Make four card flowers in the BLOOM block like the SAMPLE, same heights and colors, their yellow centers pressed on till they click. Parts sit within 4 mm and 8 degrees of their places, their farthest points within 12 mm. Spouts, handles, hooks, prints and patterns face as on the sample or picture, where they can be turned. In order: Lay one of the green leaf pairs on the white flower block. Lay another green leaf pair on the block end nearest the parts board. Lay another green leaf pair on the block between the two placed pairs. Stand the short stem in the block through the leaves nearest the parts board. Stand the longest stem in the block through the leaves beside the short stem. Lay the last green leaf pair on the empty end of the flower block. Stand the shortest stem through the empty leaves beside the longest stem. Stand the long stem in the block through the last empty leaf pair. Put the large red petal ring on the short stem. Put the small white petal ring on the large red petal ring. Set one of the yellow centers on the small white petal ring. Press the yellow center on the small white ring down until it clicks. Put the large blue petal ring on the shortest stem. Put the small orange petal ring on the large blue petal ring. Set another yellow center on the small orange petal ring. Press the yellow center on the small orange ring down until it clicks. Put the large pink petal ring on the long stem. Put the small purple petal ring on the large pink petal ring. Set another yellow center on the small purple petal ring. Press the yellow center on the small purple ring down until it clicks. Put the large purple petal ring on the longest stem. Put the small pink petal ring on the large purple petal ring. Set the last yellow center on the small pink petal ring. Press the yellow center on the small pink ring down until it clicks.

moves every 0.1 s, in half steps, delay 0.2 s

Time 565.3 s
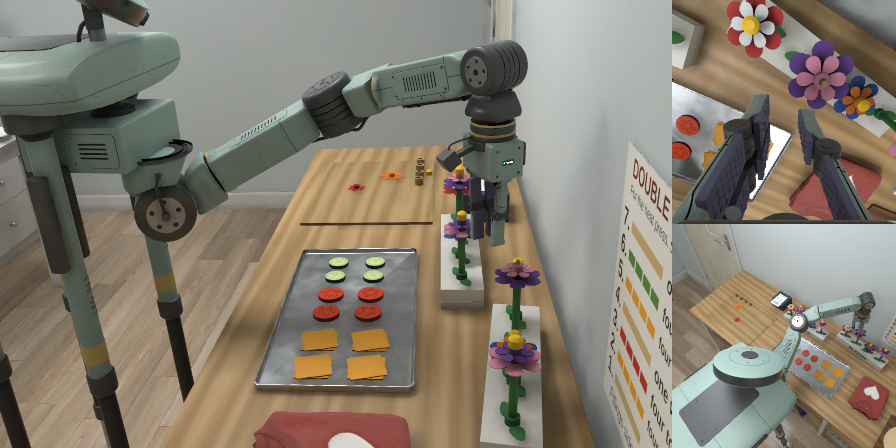C522 R551603486501600500529500404024e496567553

hold
R501500497500500500500
R500500500
B500501501
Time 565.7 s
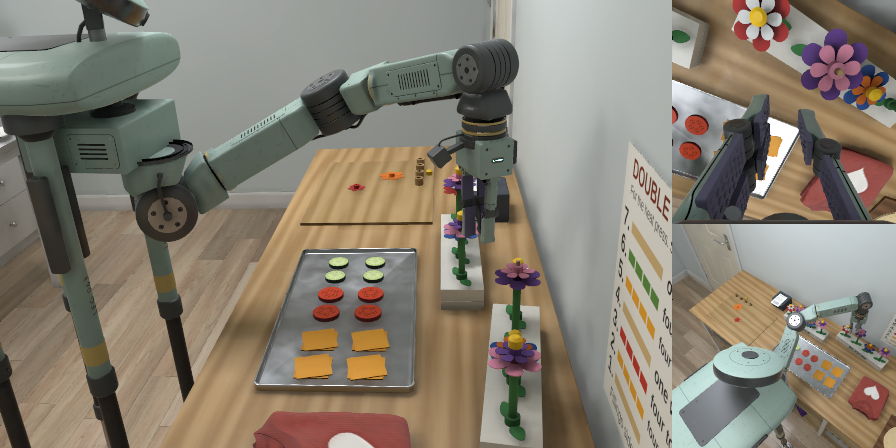C522 R550603486500600500527500404024e496567554

B501503506
B501504509
hold
B500501503
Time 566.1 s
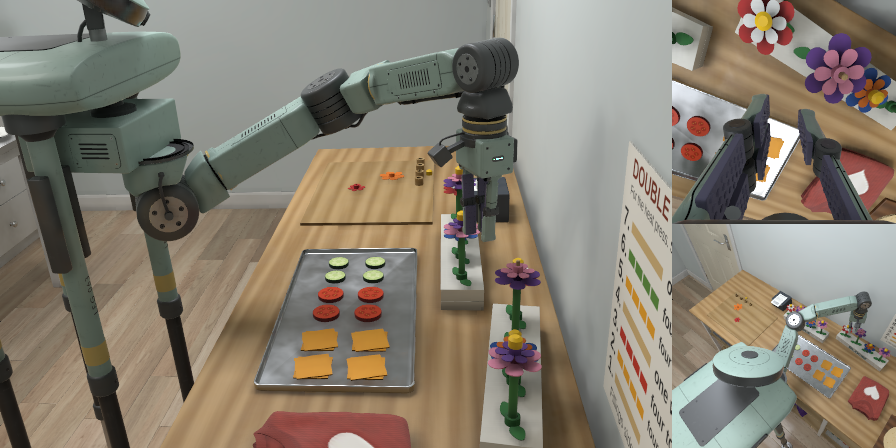C522 R551603489500600500528500404024e496567556

B500501502
B501502504
B501503505
B501504507
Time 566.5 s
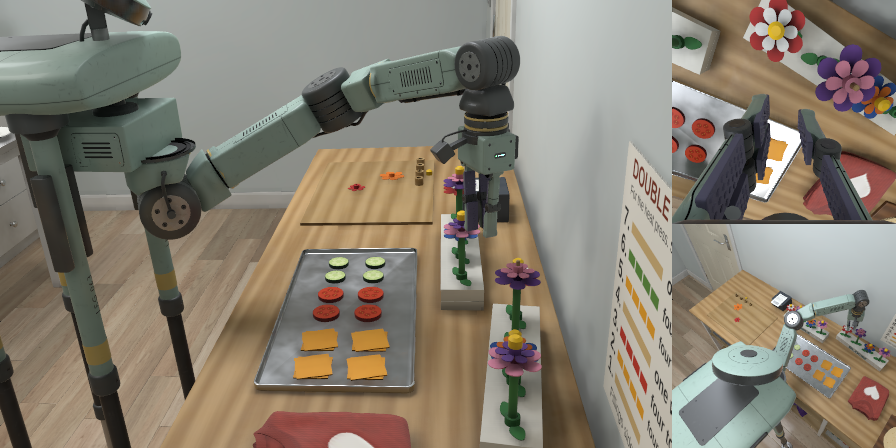C522 R552603492500600500529500404024e497567559

B501504509
B501505511
B502506512
B502506513
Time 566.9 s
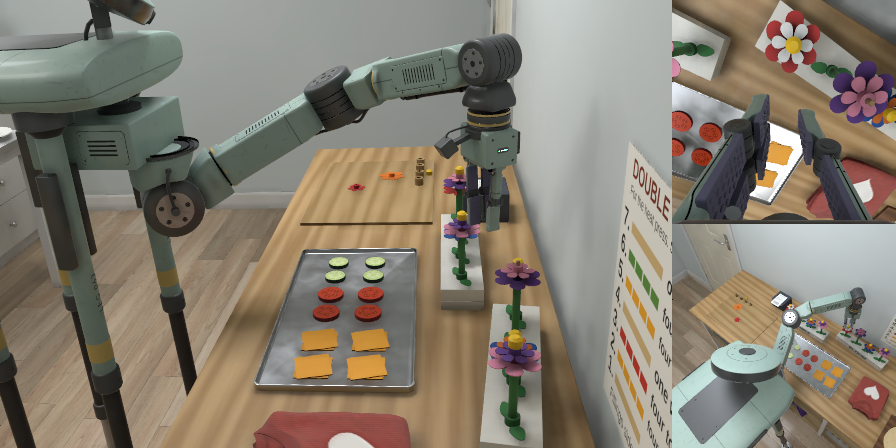C522 R555603498500600500531500405024e497567563

B502506514
B502507515
B502508516
B502508517
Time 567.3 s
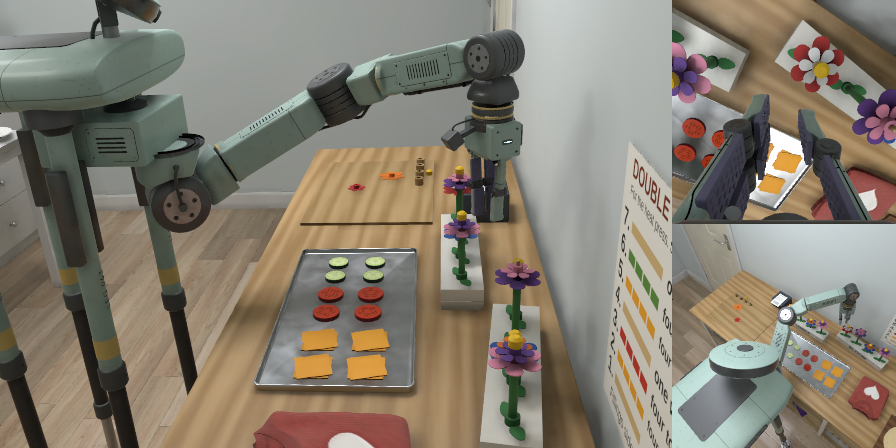C522 R559603509500600500536500407024e499567572

B502508517
B502508518
B502509518
B502509518
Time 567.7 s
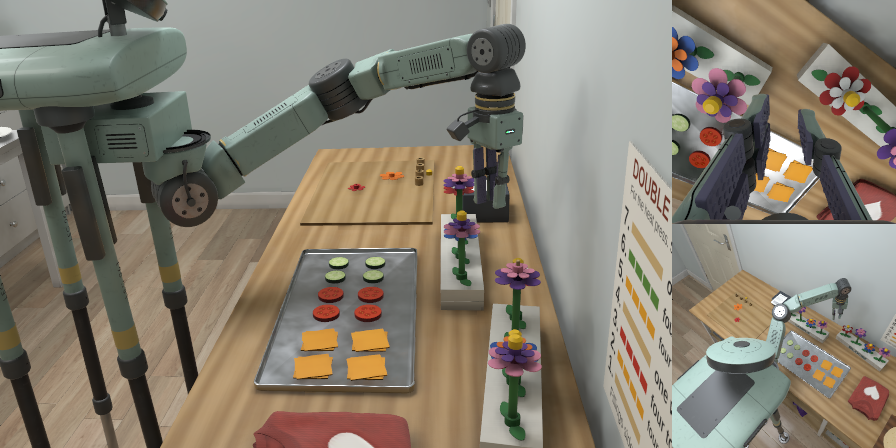C522 R563603523500600500540500409024e499567582

B502509518
B502508518
B502508517
B502508516
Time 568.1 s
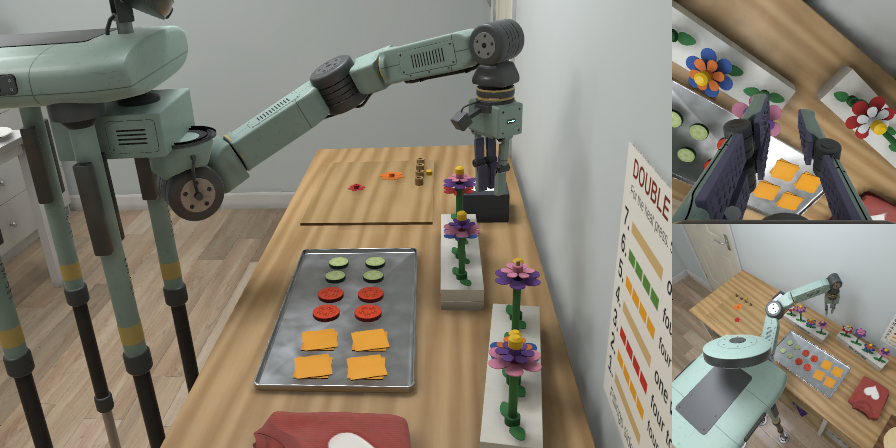C522 R566603537500600500545500411024e499567593

B502507515
B502507514
B502506513
B502505512
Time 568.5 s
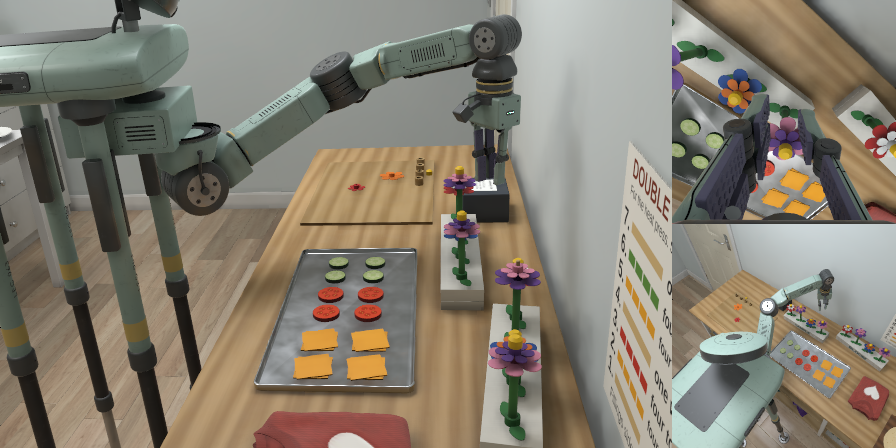C522 R568603549500600500549500413024e499567603

B501505511
B501505509
B501504508
B501503506
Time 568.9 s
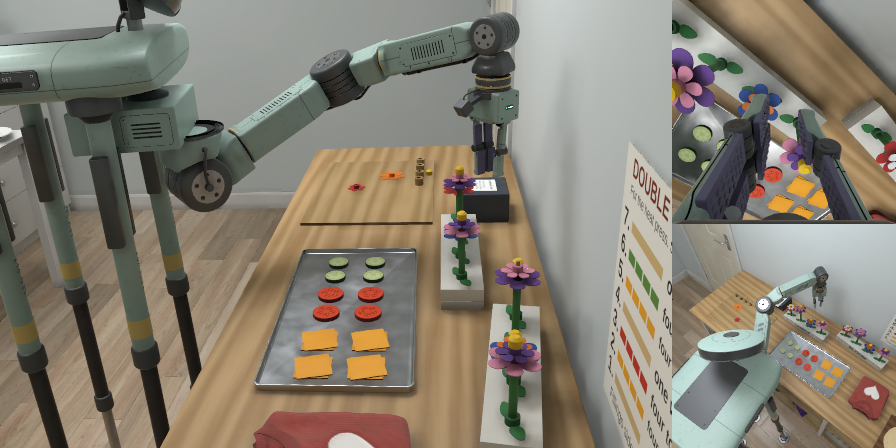C522 R569603558500600500552500415024e499567609

B501502504
B500501503
hold
hold
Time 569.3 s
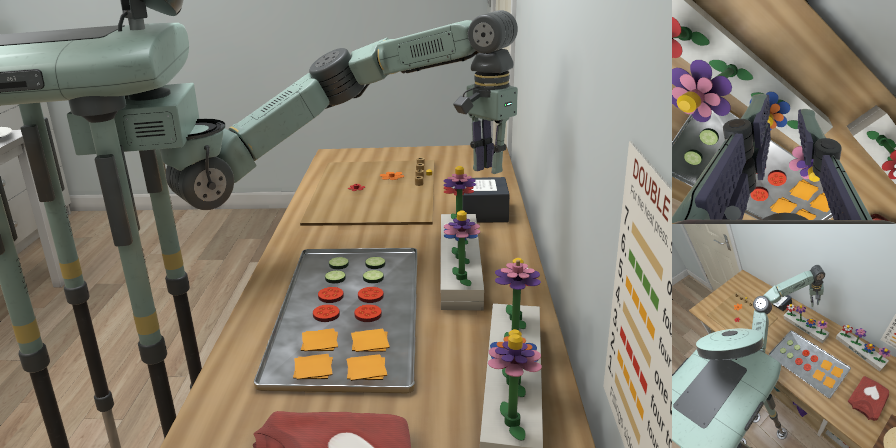C522 R570603562500600500553500415024e499567611

hold
B501501501
B501501502
B500502503
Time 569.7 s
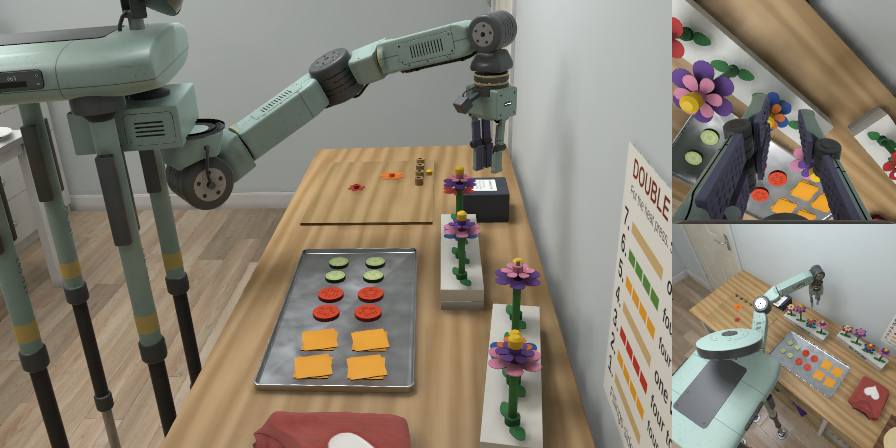C522 R570603562500600500553500415024e498567612

B500502504
B501502504
B501502504
B500502505
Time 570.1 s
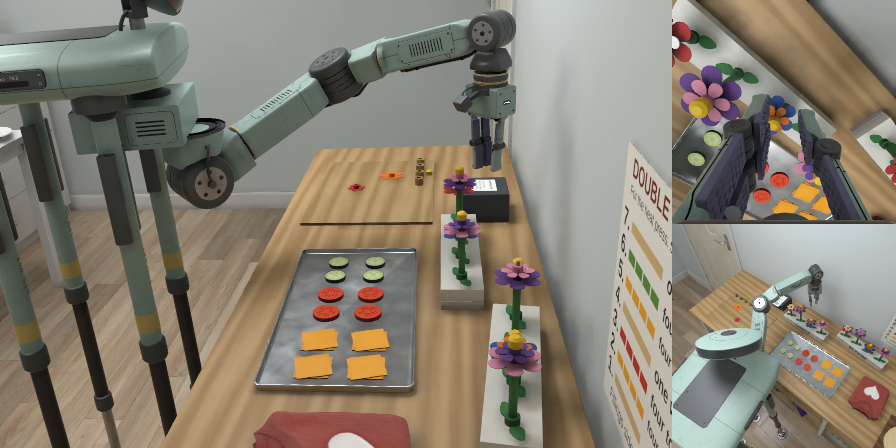C522 R570603565500600500554500416024e498567614

B500502506
B501503506
B501503506
B501503507
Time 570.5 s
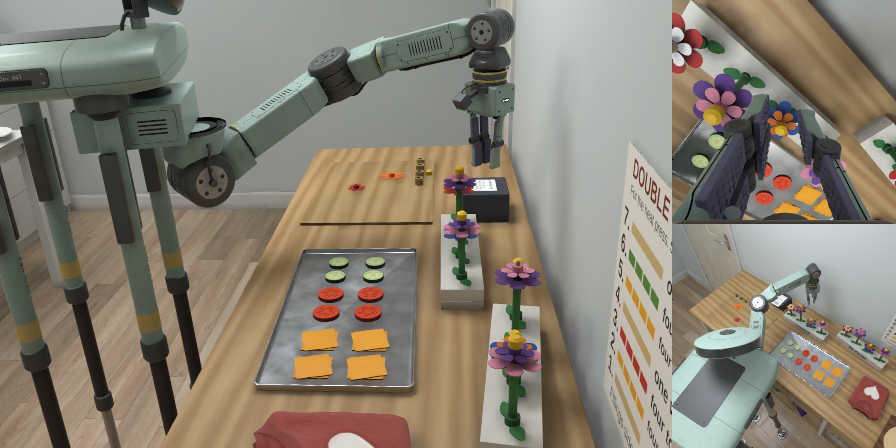C522 R570603570500600500556500417024e498567617

B501503508
B501504508
B501504508
B501504508
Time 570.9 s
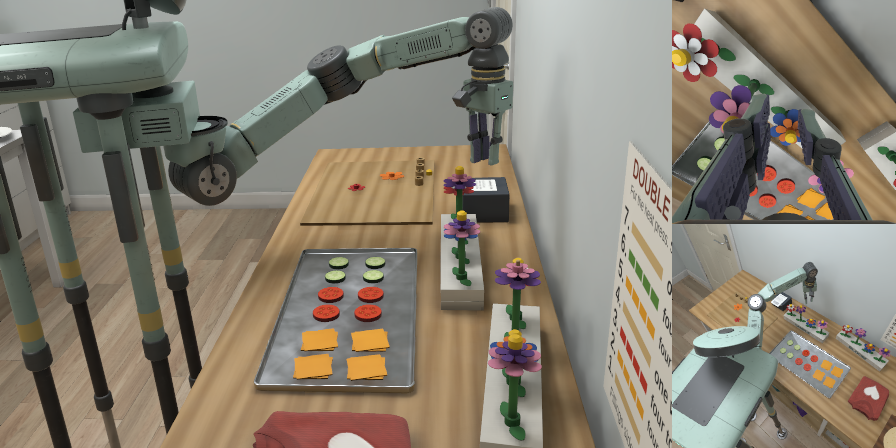C522 R571603575500600500557500418024e497567620

B501504508
B501504508
B501504509
B501504509
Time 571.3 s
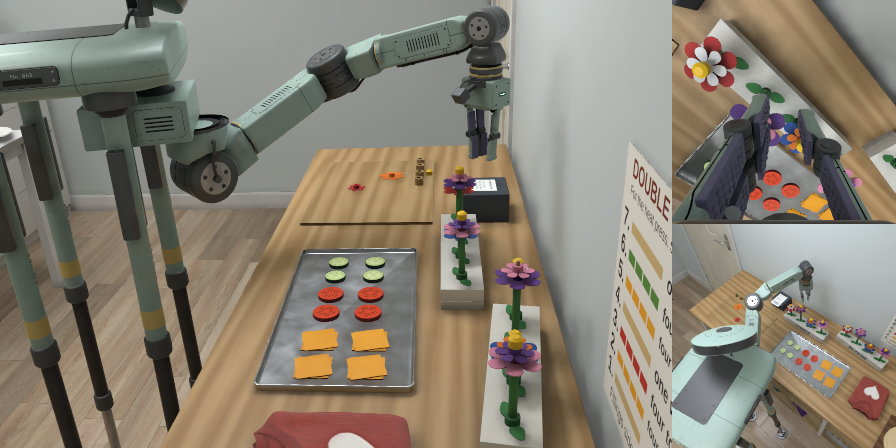C522 R571603581500600500559500419024e496567625

B501505509
B501505509
B502504509
B502504509
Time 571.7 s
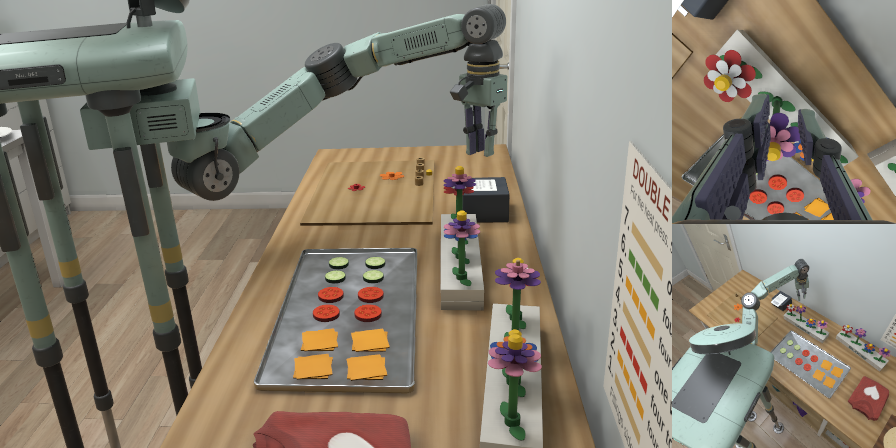C522 R571603590500600500562500421024e495567632

B501504509
B501504509
B501504509
B501504508
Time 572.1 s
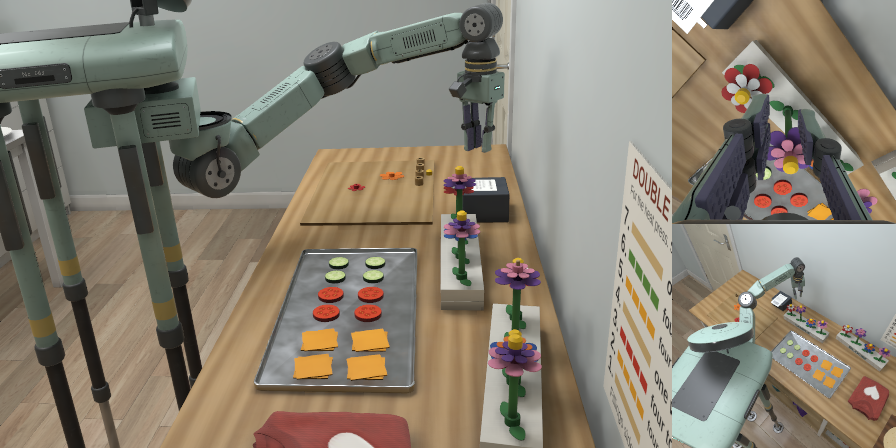C522 R571603596500600500564500423024e494567636

B501504508
B501504508
B501504508
B501503507
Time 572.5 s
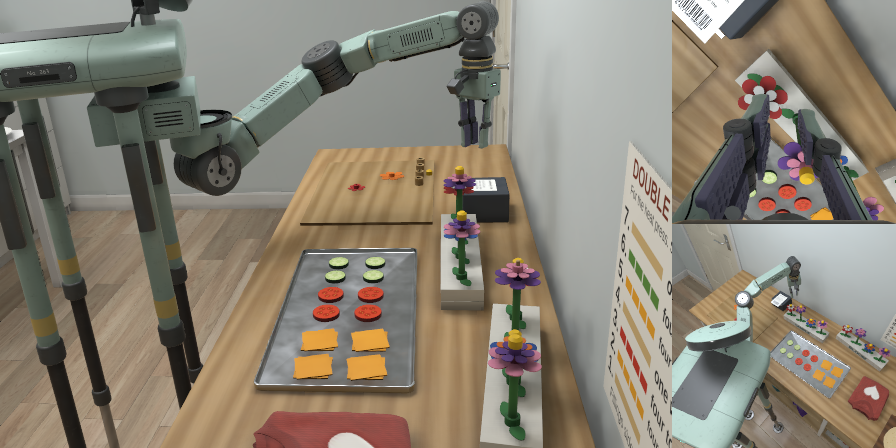C522 R571603603500600500565500424024e493567641

B501503507
B501503507
B501503506
B501503505
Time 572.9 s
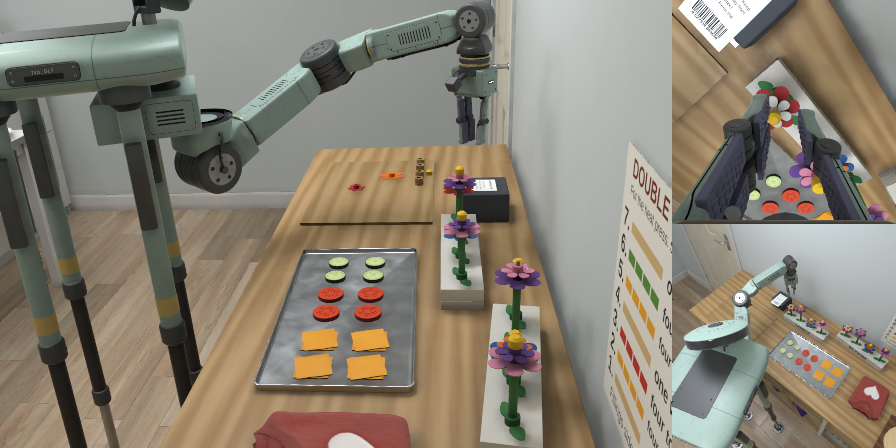C522 R571603609500600500567500426024e492567646

B500503505
B500502505
B500501504
B501501503
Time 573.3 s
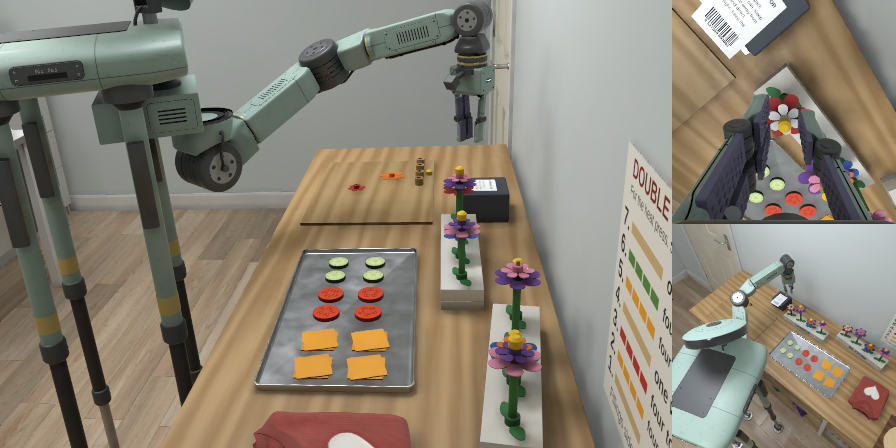C522 R570603614500600500568500427024e491567649

B501502502
B500501502
B500501502
hold
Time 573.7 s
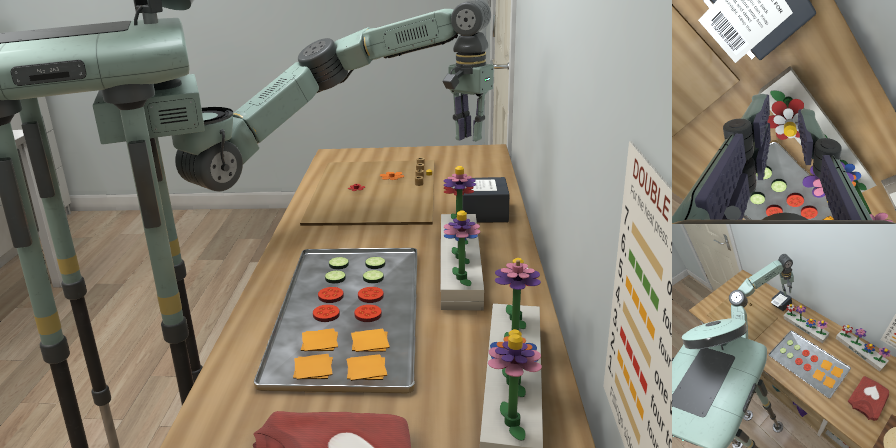C522 R570603615500600500569500428024e491567650

hold
B500500501
B500501503
B501503506
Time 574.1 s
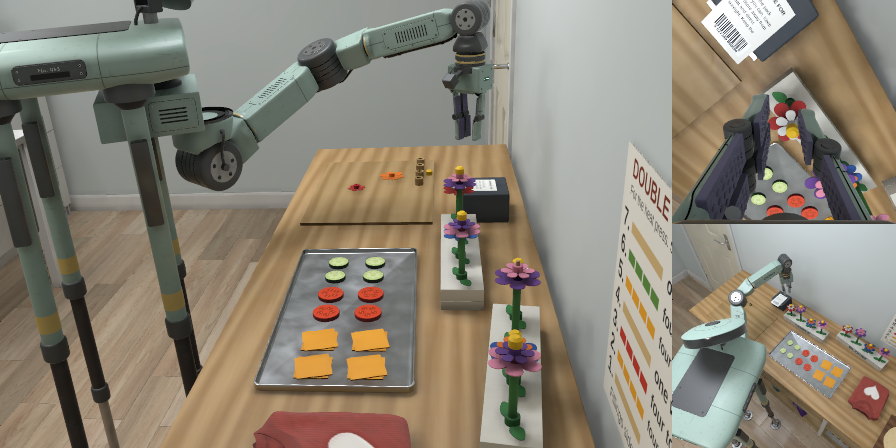C522 R570603616500600500569500428024e490567651

B501504508
B501505510
B501505511
B502506513
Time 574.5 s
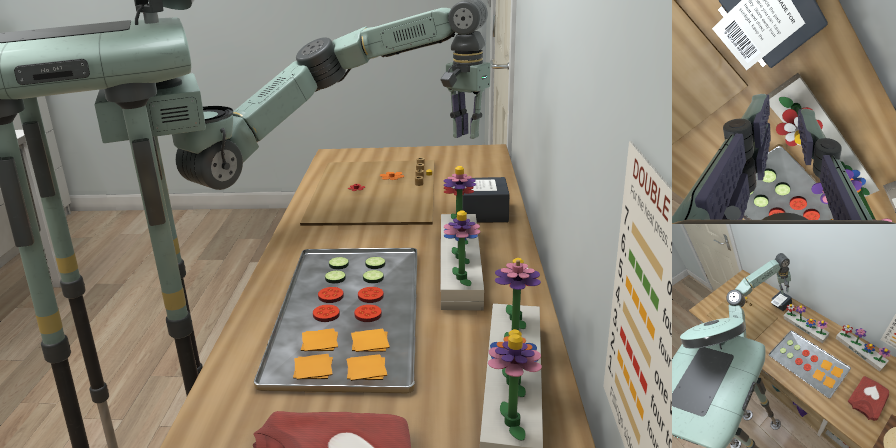C522 R570603622500600500571500429024e489567655

B502507515
B502508515
B502508516
B502508517
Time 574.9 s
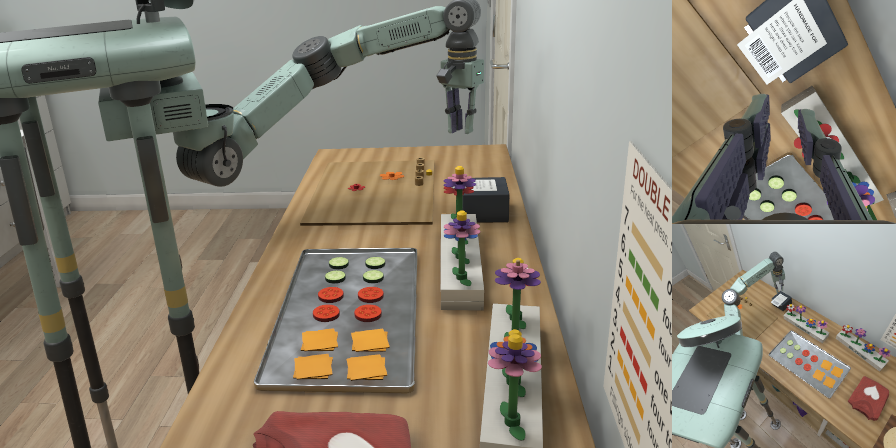C522 R568603634500600500574500432024e486567663

B502508518
B502508517
B502508517
B502508517
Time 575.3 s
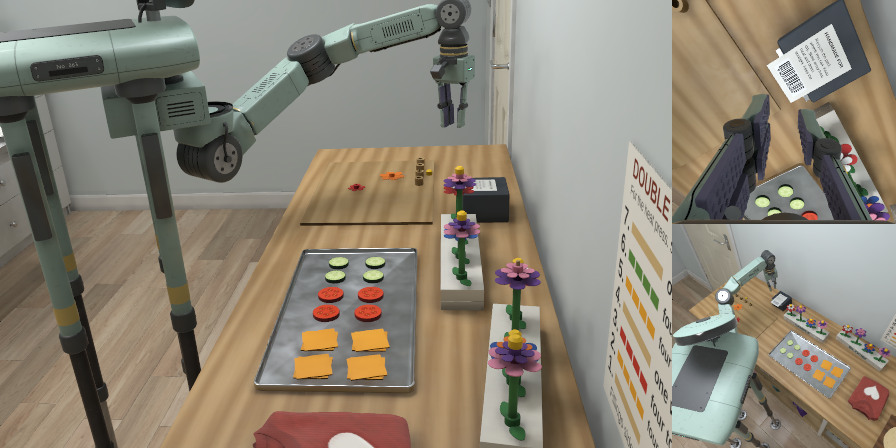C522 R565603647500600500577500436024e482567672

B502508516
B502507515
B502506513
B502505512
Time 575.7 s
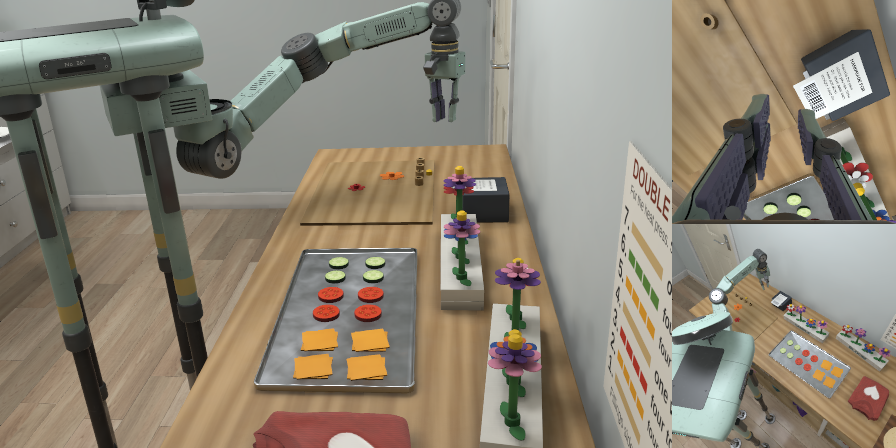C522 R562603660500600500580500440024e478567681

B502505510
B501504508
B500503506
B500502504
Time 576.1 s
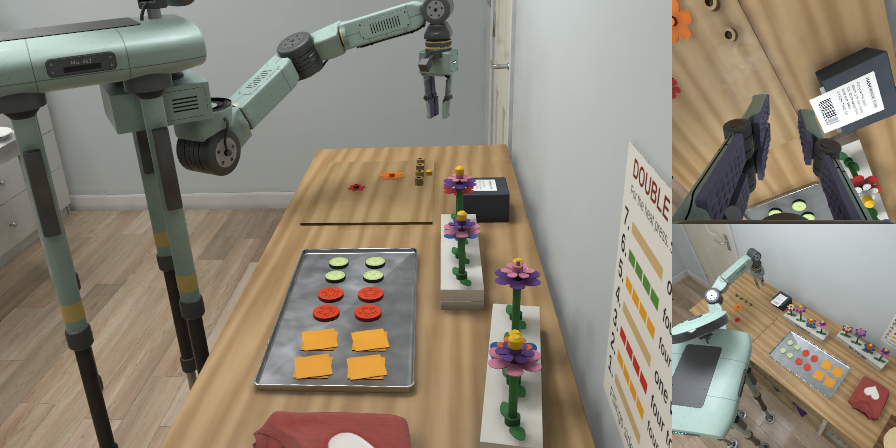C522 R561603667500600500582500442024e476567685

B500501502
B502504509
B503511523
B504517535
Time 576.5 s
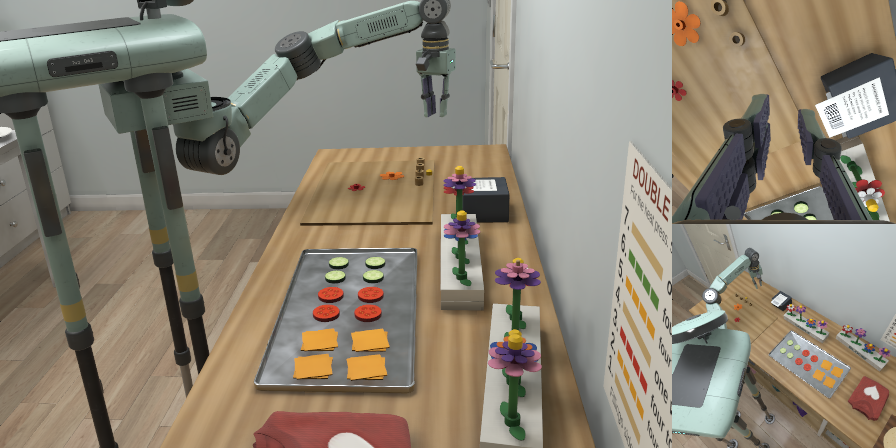C522 R559603670500600500582500443024e474567688

B504516534
B503510521
hold
hold
